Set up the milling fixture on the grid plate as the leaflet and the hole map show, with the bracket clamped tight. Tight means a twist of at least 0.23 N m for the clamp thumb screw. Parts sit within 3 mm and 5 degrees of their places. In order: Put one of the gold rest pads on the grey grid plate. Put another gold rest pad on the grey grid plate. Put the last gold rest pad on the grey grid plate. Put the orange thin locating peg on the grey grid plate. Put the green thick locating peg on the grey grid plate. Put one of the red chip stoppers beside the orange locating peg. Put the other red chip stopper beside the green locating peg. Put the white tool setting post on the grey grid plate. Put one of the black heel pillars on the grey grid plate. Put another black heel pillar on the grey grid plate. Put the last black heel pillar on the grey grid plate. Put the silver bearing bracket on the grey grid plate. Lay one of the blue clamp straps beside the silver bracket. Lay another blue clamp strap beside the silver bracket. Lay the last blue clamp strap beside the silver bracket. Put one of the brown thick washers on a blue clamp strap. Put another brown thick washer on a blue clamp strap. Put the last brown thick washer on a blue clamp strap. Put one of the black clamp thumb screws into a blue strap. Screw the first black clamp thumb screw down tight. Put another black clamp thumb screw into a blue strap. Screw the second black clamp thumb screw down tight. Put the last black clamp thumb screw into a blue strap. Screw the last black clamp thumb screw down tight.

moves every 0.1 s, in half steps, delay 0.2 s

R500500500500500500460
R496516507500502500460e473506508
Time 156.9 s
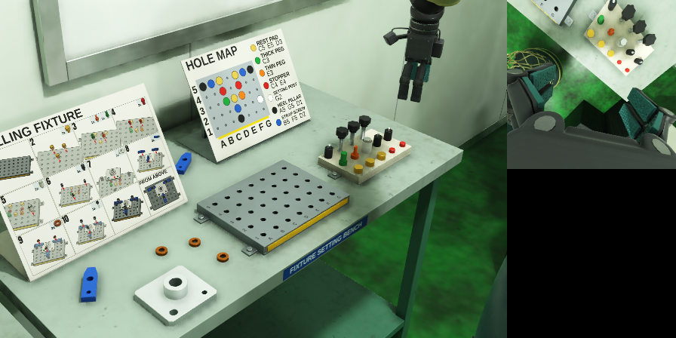C532 R603665605501600500536500593112e626559498

R491544519501504502460e433518521
R484572532500506500460e398532536
R483588540500510500460e385544550
R484582538502510499474e418540555
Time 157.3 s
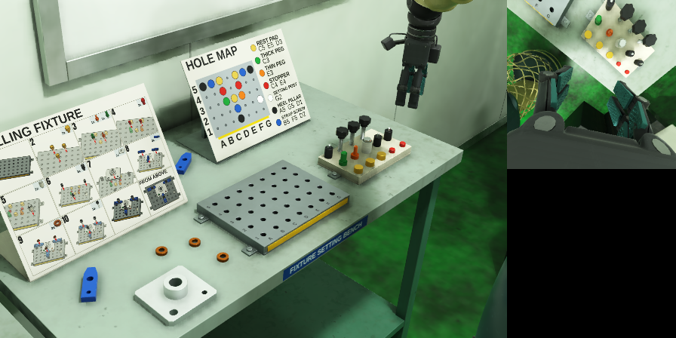C532 R602674609500600499539500592058e613563502

R488566531502506499500e458526550
R489564528502506501500e476522553
R487580533501508502500e475528565
R483594536500510500500
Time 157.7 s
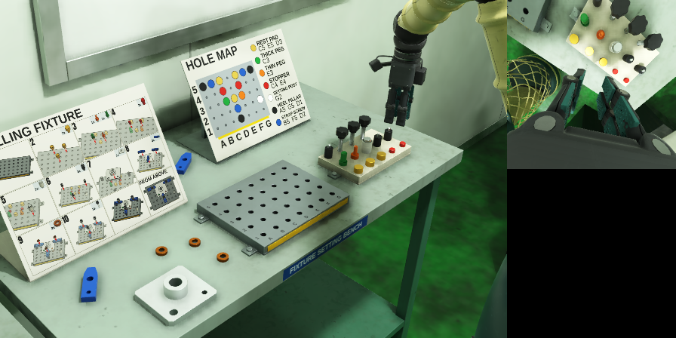C532 R599688616500600500543500590032e602568511

R484596538500510500500
R489582526
R495562510502504501500
R500536500e491512519
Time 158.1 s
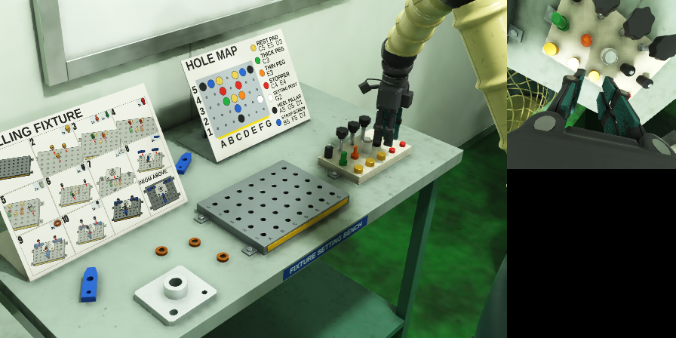C532 R595710624500600499549501587032e595577530

R499516496e492508507
R499504498e498502501
Re502500501
hold
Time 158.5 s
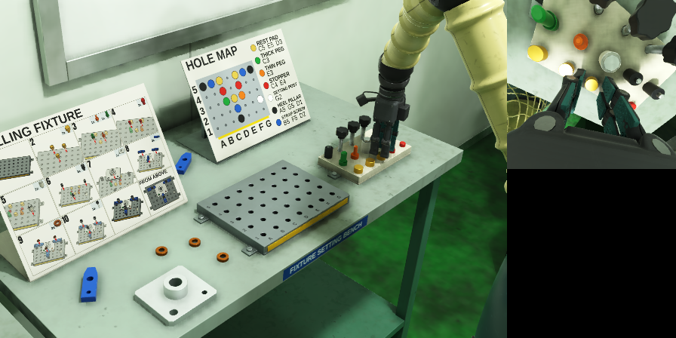C532 R595715624500600500550500586032e594579533

R499500498
hold
hold
R498514499
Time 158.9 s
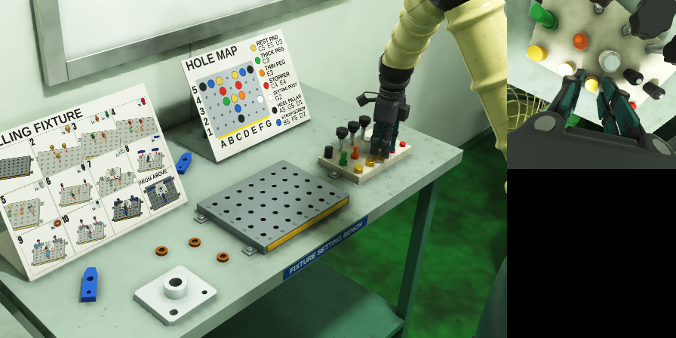C532 R595715624500600500550500586032e594579533

R498528499500500500468
R498524501
hold
hold
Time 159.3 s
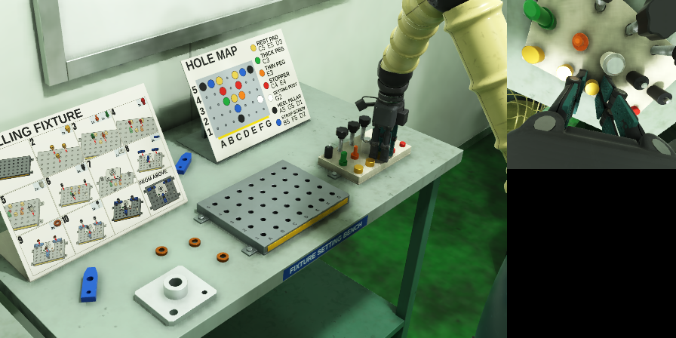C532 R595719624500600500550500586021e594580535

hold
hold
R499482498
R499462498
R490442495
